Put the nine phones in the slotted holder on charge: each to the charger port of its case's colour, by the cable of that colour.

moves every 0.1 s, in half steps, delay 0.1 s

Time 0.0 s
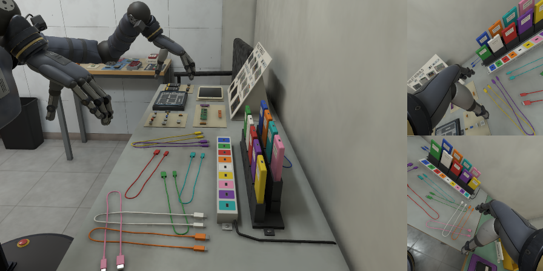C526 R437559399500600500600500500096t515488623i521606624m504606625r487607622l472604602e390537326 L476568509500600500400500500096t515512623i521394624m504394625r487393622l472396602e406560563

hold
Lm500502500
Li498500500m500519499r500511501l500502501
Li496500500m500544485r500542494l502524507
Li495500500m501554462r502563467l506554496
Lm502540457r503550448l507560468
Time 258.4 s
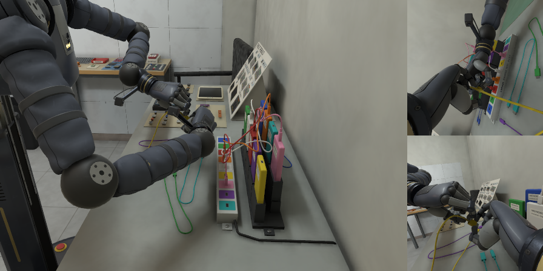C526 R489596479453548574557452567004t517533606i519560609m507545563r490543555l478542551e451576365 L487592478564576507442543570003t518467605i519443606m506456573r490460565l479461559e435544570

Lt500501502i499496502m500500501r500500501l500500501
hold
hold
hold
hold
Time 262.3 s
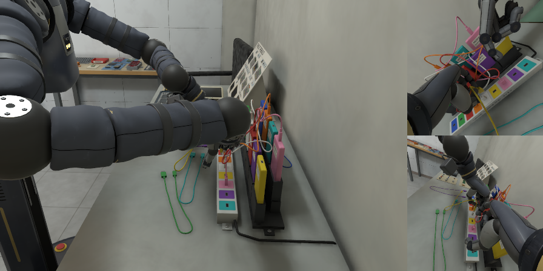C526 R505588406482595524528482594044t515506620i515587621m507544574r490541566l479539559e445534328 L516601442510599501402510514000t518462606i519447608m507455563r490458556l478458551e458553522

R491496389469492476500 L515548487493486511500
R492496395474492479500 L505538497
R495496408481494485500 L502526500498498500500
R496498429486496490500 L500516500
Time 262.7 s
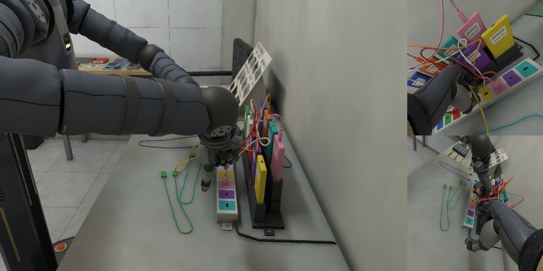C526 R504587383496600505521496598044t515506620i515587621m507544574r490541566l479539559e436517322 L518609440505600498400505507000t518462606i519447608m507455563r490458556l478458551e457556517

R498500448491498494500 L500510500
R499500471495500497500 L500506500
R499500487
hold
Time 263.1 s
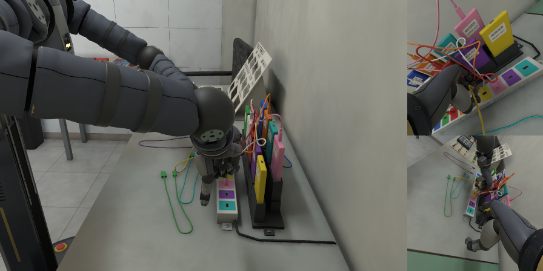C526 R504587375500600500521500598044t515506620i515587621m507544574r490541566l479539559e434512322 L518611440505600498400506507000t517462606i519447608m507455563r490458556l478458551e456557517

hold
hold
L500502500
L500508502500494500500
L501516504500490500500
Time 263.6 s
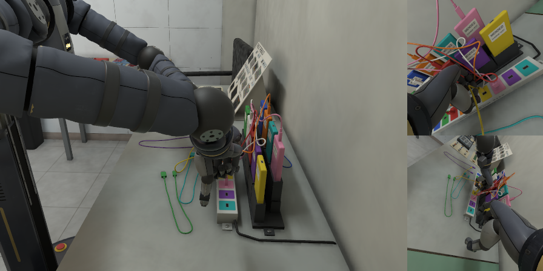C526 R504587375499600500521500598044t515506620i515587621m507544574r490541566l479539559e434512322 L518611440506600498400506506000t517462606i519447608m507455563r490458556l478458551e456557517

L501516504500492500500
L501512502
L500510502
L498512500
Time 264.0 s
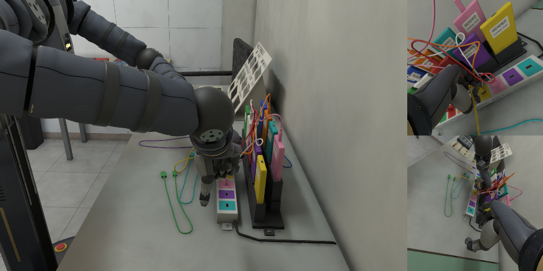C526 R504587375499600500521500598044t515506620i515587621m507544574r490541566l479539559e434512322 L518614441506600498400506502000t517462606i519447608m507455563r490458556l478458551e455559515

L500512502
L498514501
hold
hold
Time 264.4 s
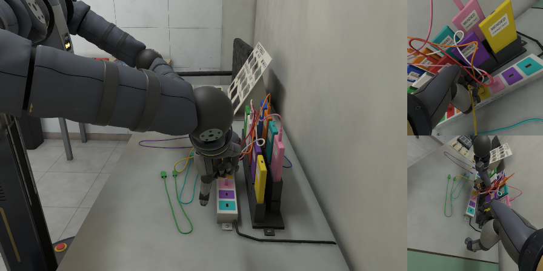C526 R503587375500600500521500598044t515506620i515587621m507544574r490541566l479539559e434512322 L518615441506600498400506502000t517462606i519447608m507455563r490458556l478458551e455559515

L500510500501500502500
hold
hold
L498516501
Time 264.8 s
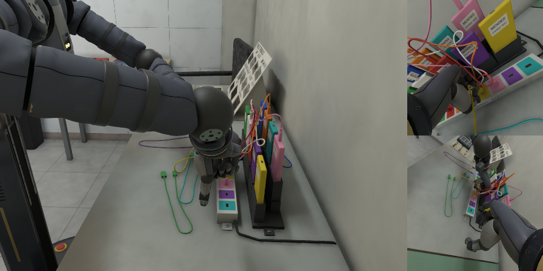C526 R503587375500600500521500598044t515506620i515587621m507544574r490541566l479539559e434512322 L518615441506600498400506502000t517462606i519447608m507455563r490458556l478458551e455559515

L498520501
L498524501
L498524501
L496522499
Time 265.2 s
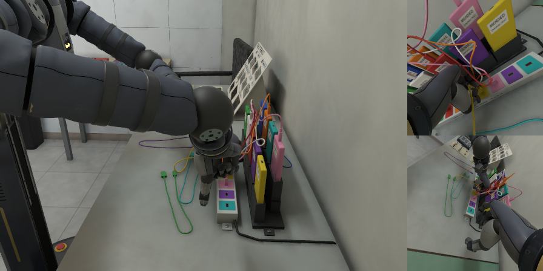C526 R503587375500600500521500598044t515506620i515587621m507544574r490541566l479539559e434512322 L518617441506600498400506502000t518462606i519447608m507455563r490458556l478458551e455560515

L496526499
hold
L496526499
hold
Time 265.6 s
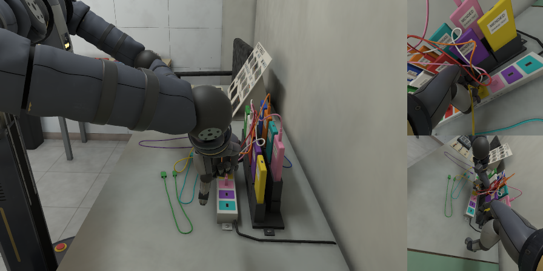C526 R503587375500600500521500598044t515506620i515587621m507544574r490541566l479539559e434512322 L518617441506600498400506502000t518462606i519447608m507455563r490458556l478458551e454560515

hold
hold
R504502499
hold
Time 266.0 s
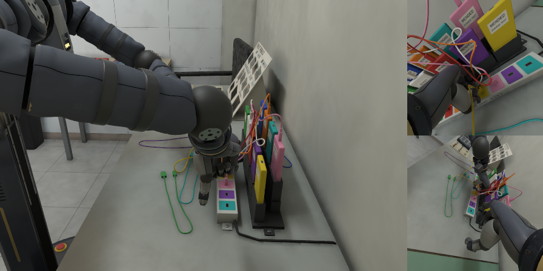C526 R503587375500600500521500598044t515506620i515587621m507544574r490541566l479539559e434512322 L518617441506600498400506502000t518462606i519447608m507455563r490458556l478458551e454560515

hold
hold
L496526499
hold
